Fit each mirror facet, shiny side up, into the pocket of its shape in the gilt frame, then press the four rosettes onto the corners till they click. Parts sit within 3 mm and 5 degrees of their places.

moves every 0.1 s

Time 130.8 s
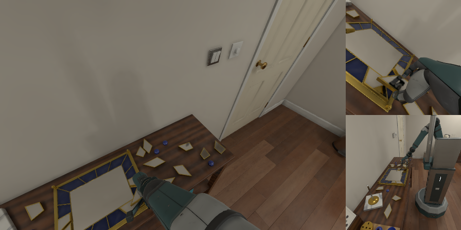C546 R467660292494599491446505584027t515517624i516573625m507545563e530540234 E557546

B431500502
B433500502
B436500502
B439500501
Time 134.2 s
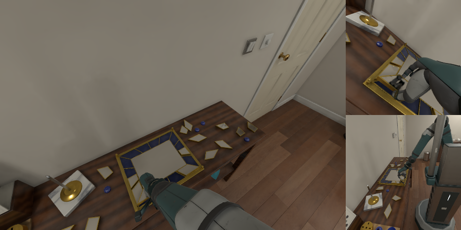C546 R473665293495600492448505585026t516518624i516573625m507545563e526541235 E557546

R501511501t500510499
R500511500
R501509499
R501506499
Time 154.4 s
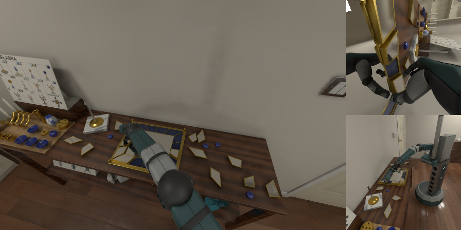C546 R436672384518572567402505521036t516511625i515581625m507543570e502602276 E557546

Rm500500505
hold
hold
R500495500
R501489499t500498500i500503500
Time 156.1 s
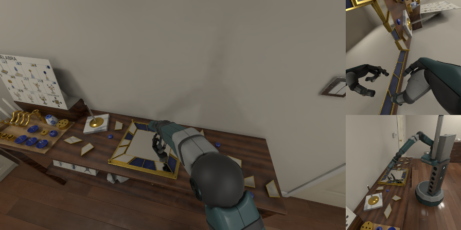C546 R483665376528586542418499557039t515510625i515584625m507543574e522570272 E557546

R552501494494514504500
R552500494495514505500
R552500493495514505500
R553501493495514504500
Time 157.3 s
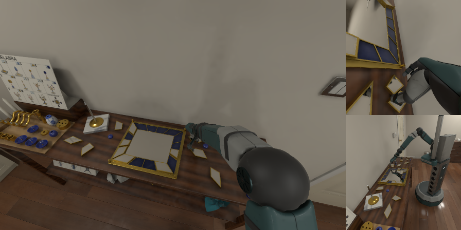C546 R530668368527595515452500588039t515510625i515584625m507543574e541561269 E557546

R501500500500500500500
hold
hold
R500503501
R500507502
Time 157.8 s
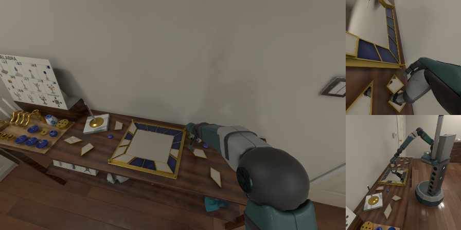C546 R531669369527595515452500588039t515510625i515584625m507543574e541562270 E557546

R500511502500501501500
R500513501t500504500i500495500
R500510500
R500507500t500505500i500495500
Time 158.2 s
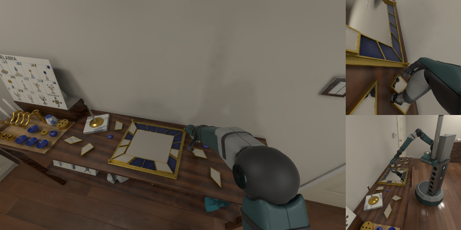C546 R530673369526595514453500588036t515511625i515582625m507543574e541564272 E557546

Ri500495500
Rt500503500i500495500
Rt500503500i500495500
Rt500504500i500495500
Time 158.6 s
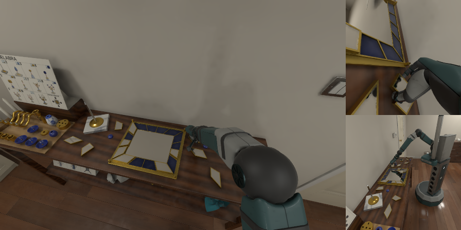C546 R530675369526595514453500588028t515516625i515575625m507543574e541565272 E557546

Rt500504500i500499500
Rt500502500i500498500
Rt500506499i501494499m500500498
Rt500510498i501489498m500500497
R499500498501498498500m500500497
R498500495502495497500t500511498i501488498m500500497
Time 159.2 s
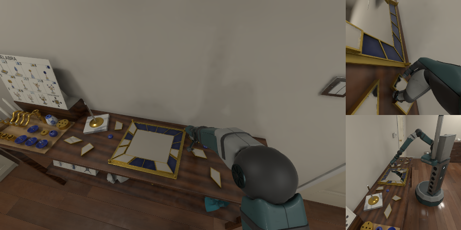C546 R530675369527595516451500587026t515518624i515574625m507543571e541565272 E557546

R497500492504492494500m500500497
R497501489505489492500m500500497
R497501486507487490500m500500497
R496501485508487490500
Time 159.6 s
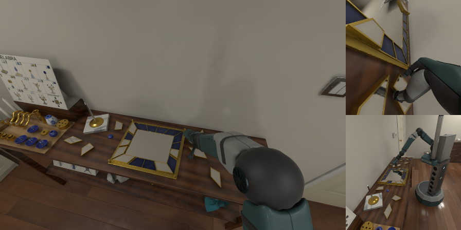C546 R529675364535589529437499578026t515518624i515573625m507543567e540562270 E557546

R497502487509487490500m500500497
R498502490510488489500
R499502493510489489500
R499502496511490490500m500501498
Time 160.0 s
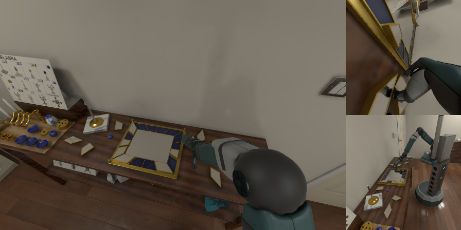C546 R528675361542577549424500565026t515518624i515573625m507543565e539560268 E557546

R499502497512490490500
R500499497512491490500
R500492498510494492500
R497486499507496495500
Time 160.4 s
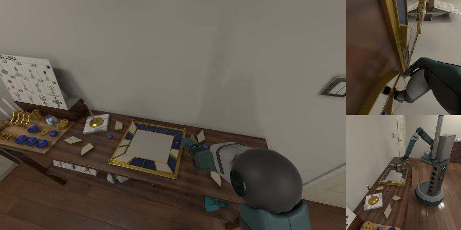C546 R528672361544562565417500556026t515517624i515573625m507544563e538561269 E557546

R488482501503496498500
R477482502500496500500
R464487503497495501500
R453493504496493502500
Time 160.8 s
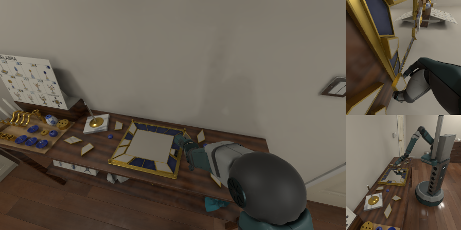C546 R516666362539563567413501550026t515517624i515573625m507544563e535558265 E557546

R447496505496493502500
R446497504496493502500
R446496504496493501500
R445497504495493501500
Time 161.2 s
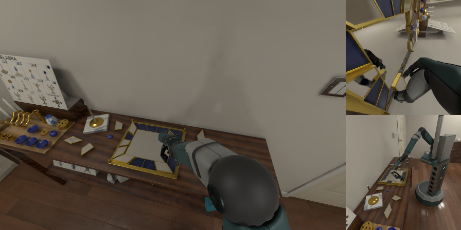C546 R493665365531568567409502541026t515517624i515573625m507544563e527560265 E557546

R444498504495494501500
R444497504496494502500
R445496503496494501500t502511499i501489498m500501499
R445496503496494501500
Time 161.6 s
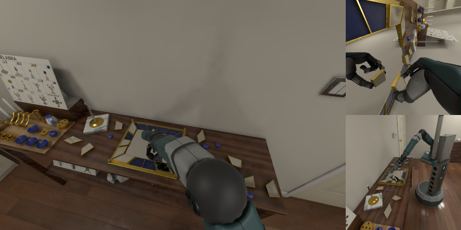C546 R470664367525573564406503533027t515517624i515573625m507545563e518565266 E557546

R445497503496495501500
R445497504496495501500
R445497504496495501500
R446498503496496500500
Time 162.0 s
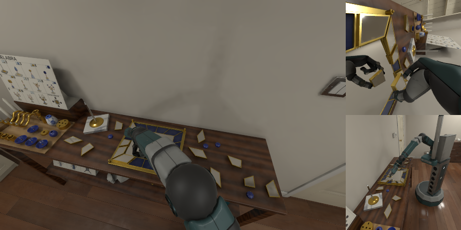C546 R449663369520576561404504526027t516517625i515573625m507545563e509574268 E557546

R454500502497497500500
R465502502498497501500
R479504501
R489504500
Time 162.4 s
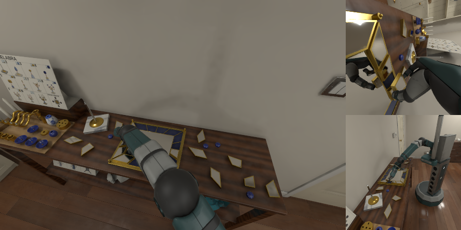C546 R434665370518579559403505522027t516517625i515573625m507545562e502585270 E557546

R496502499500500500500
Rt499511498
R500500499500500500500
hold
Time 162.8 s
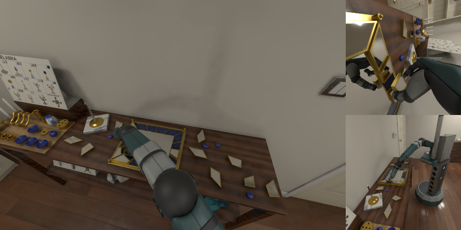C546 R433665370518579559403505522027t515517624i515573625m507545562e501586270 E557546

hold
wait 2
R499503501501499500500
R499507502
R500511502
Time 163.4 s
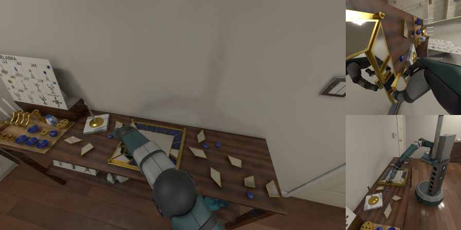C546 R433666370517579559403505522027t515517624i515573625m507545562e501587270 E557546

R500512501
R501510500
R501506500
R502504500500500500500
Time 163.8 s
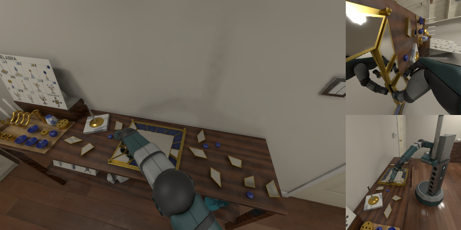C546 R433671371518578559403505522027t515517624i515573625m507545562e501590271 E557546

R501503500
hold
R499500499
R498500498
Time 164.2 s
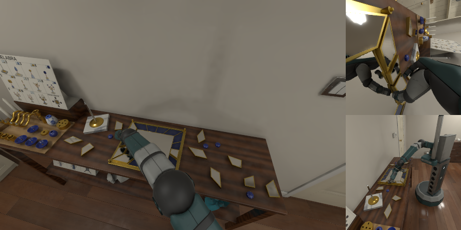C546 R433672371518579559403505522027t515517624i515573625m507545562e500590271 E557546

R498500498500499500500
R498500499
hold
hold
R500500500t501509499i501493499
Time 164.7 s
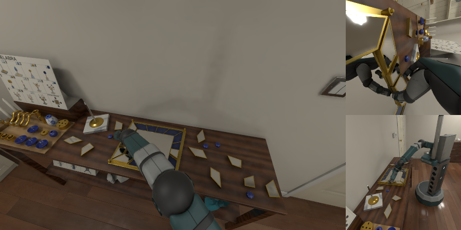C546 R433672370517578560402506521027t515516624i515572625m507545562e500590271 E557546

Rt500503500i500498500
R500500500500500500500t500499500i500501500
Rt500497500i500503500
Rt500495500i500505500
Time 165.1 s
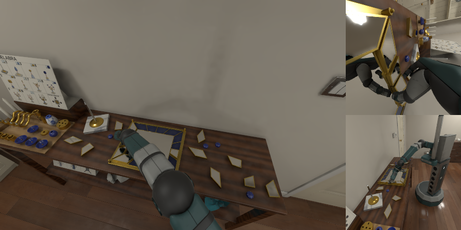C546 R433672370517578560402506521030t515515624i515574625m507545562e500590271 E557546

Rt500494500i500508500m500499505
Rt500496500m500498507
Rt501500500i500504500m500499508
R501499500t500502500m500499507
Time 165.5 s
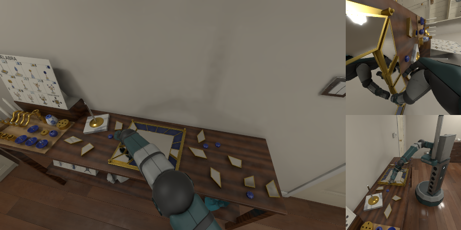C546 R433672370517578560402506521038t515510624i515581625m507544569e500591271 E557546

hold
hold
Rm500500501
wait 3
R499500499
hold
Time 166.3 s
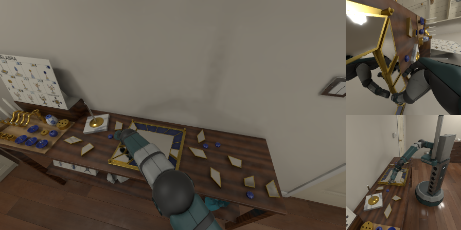C546 R433672370517578560402506521036t515512624i515582625m507543574e500590271 E557546

hold
hold
R500494500
R501488499t500498500i500503500
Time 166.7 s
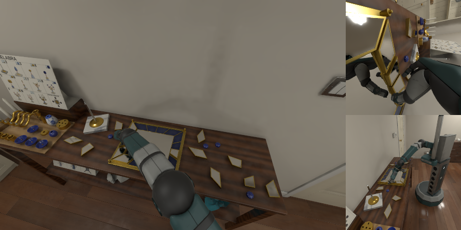C546 R433670370517578560402506521036t515512624i515582625m507543574e500590271 E557546

R507483498499501501500
R515481496498504502500
R528485493497507503500
R541492490495509504500
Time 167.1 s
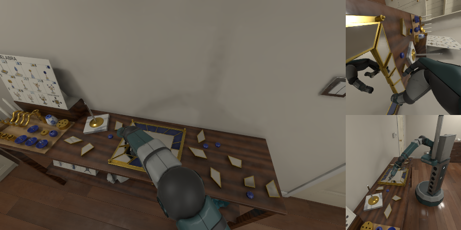C546 R441664367519581556404503528039t515510624i515584625m507543574e504580269 E557546

R549497489494512504500
R553499488494513505500
R554500488494514505500
R554500488494514505500
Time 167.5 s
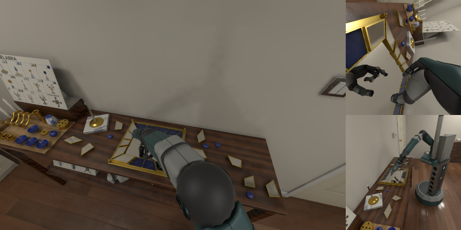C546 R463664362522587545411499546039t515510624i515584625m507543574e514567266 E557546

R554500488494515505500
R555500488494515505500
R555500488494515505500
R555501488495516506500
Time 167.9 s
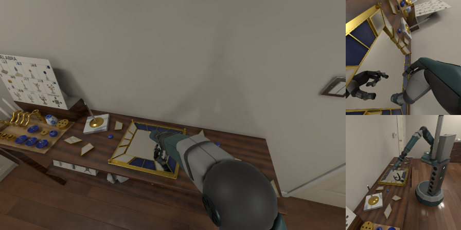C546 R486664355523592533424496565039t515510624i515584625m507543574e523558262 E557546

R556501489495517506500
R556500489495517506500
R556500488495517505500
R556501488495517505500
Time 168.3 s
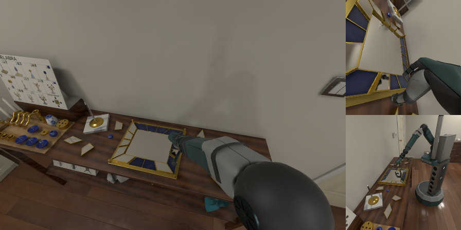C546 R509664349520596521443495582039t515510624i515584625m507543574e533552258 E557546

R555501489496518506500
R555500489497518506500
R555500488497518505500
R554501488497518505500
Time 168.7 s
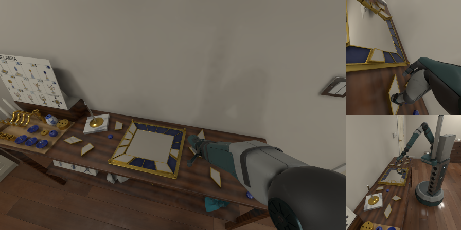C546 R531665344515598511467494594039t515510624i515584625m507543574e542548255 E557546

R553501489497518506500
R552501488497518506500
R552500488498518505500
R552500488498518505500
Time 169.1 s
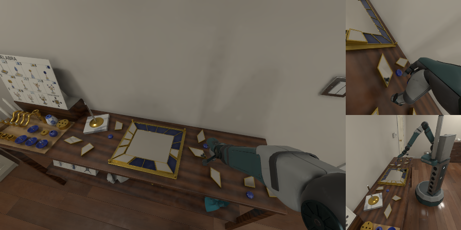C546 R552665338508600505494496600039t515510624i515584625m507543574e550546252 E557546

R551501488498518505500
R550501488499518505500
R550501488499518505500
R549501488499518505500
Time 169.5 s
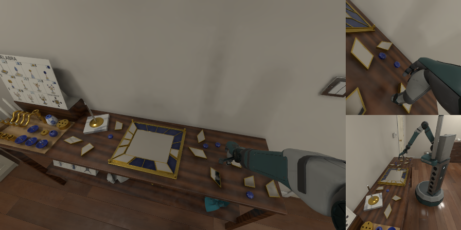C546 R572666333500600502521498598039t515510624i515584625m507543574e557545249 E557546

R543503489499515504500
R534505491500512503500
R521506494500508502500
R511505497
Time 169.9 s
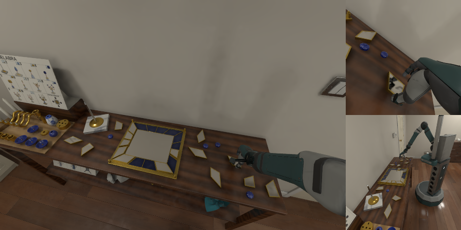C546 R583668330496600502536500593039t515510624i515584625m507543574e562546249 E557546

R505503499
hold
hold
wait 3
R498503501
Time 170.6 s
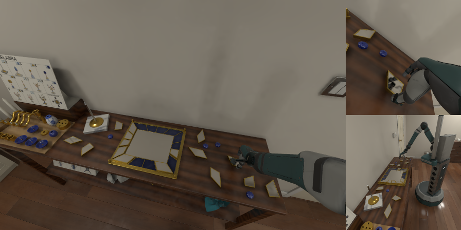C546 R584668330496600501536500593039t515510624i515584625m507543574e562546250 E557546

R496507502500499500500
R496511502
R497513502500499500500t500505500i500495500
R498511501
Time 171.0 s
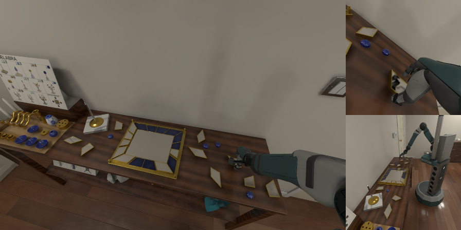C546 R583673331496600501535500594038t515511624i515584625m507543574e563548253 E557546

R500507500i500495500
R500503500t500504500i500495500
Ri500495500
R500500500t500503500i500495500
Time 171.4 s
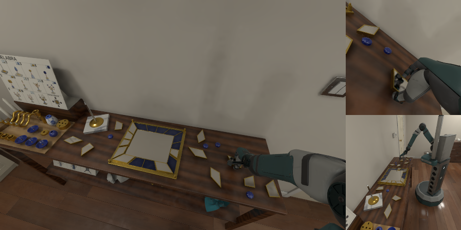C546 R583675331496600501535500594029t515516624i515577625m507543574e563549254 E557546

Rt500504500i500495500
Ri501500500
Rt501503500i501496500
Rt501507499i501492499m500500498
Rt501510498i501488498m500500497
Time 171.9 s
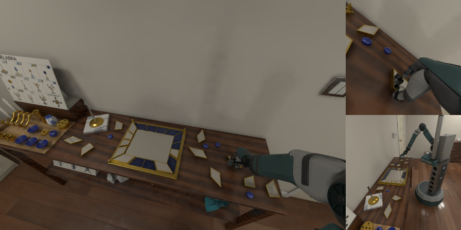C546 R583674331496600501535500594026t515518625i515575626m507543573e563549254 E557546

Rm500500497
Rt501511498i501488498m500500497
Rm500500497
Rm500500497
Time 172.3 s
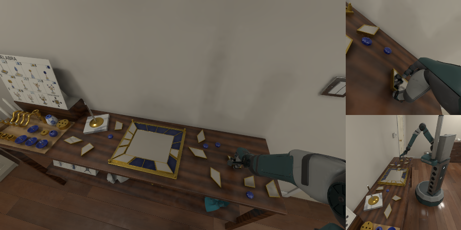C546 R583675331496600501535500594025t515518624i515574625m507543569e563549254 E557546

hold
Rm500500497
hold
R501500500
Rm500501497
hold
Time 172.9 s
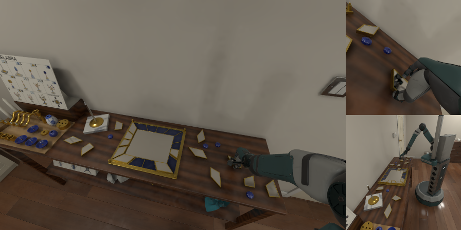C546 R583675331496600501535500594026t515518624i515574625m507543565e563549254 E557546

hold
R500500500500498498500
R499500500499495496500
R498500501498491494500
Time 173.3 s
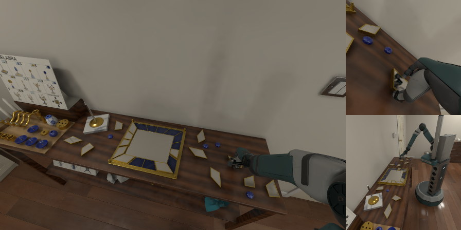C546 R583675331499600501532500595026t515518624i515574625m507544563e563549255 E557546

R498500501498487492500
R498500500498485490500
R498500500499485489500
R497500500499485489500
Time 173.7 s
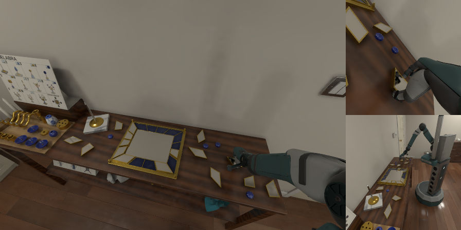C546 R583675331513599499511499599026t516518624i515574625m507544563e562549255 E557546

R497501499499485489500
R497501499500485488500
R498501499501485488500
R498500499501485488500
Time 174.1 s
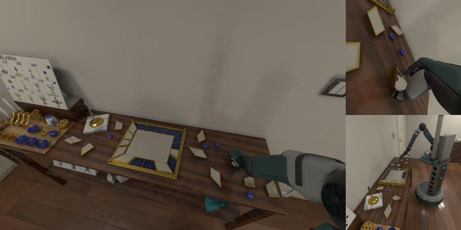C546 R582675331528596503491499600026t516518624i515574625m507544563e561549255 E557546

R498499498502486488500
R498493498502489490500
R498487499502492493500
R497482499501497498500
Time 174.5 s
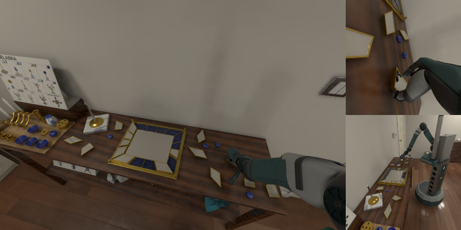C546 R582672331542590513472500596026t516518624i515574625m507544563e560548253 E557546

R496480500499502503500t499511499m500501500
R495485500497507508500
R493492500496511511500
R491496499496512513500
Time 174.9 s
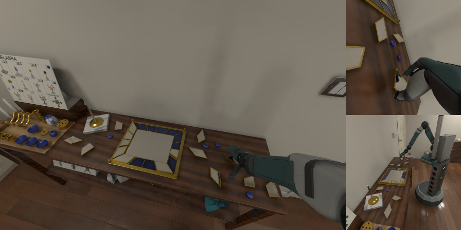C546 R580666330536593508478500598027t514518625i515574625m507545563e558544248 E557546

R490497499496513513500
R490497499495514513500
R490497499495514513500
R490498500495514512500
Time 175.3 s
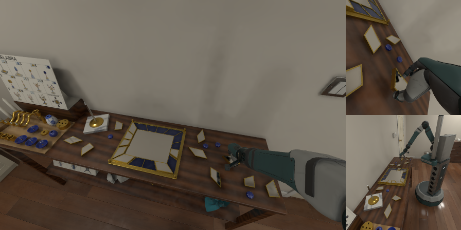C546 R574665329515599495500505600027t514518625i515574625m507545563e557544247 E557546

R490498499495514511500
R491498499495514511500
R491498499494515511500
R490499499494515510500t501512498
